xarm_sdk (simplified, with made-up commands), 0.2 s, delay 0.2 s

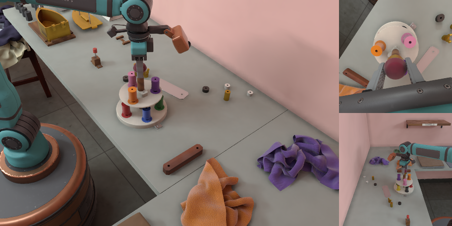R 466 -331 189, 0 -1 -100, 52 85 -1, 44. Base. Camera 28 -1089 817, 44 58 -69, 81 -58 3
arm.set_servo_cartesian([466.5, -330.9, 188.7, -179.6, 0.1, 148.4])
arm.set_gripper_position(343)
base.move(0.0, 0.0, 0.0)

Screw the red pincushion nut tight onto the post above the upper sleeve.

arm.set_servo_cartesian([466.0, -329.9, 188.3, -180.2, -0.1, 88.1])
arm.set_gripper_position(266)
base.move(-0.1, 0.0, 0.0)
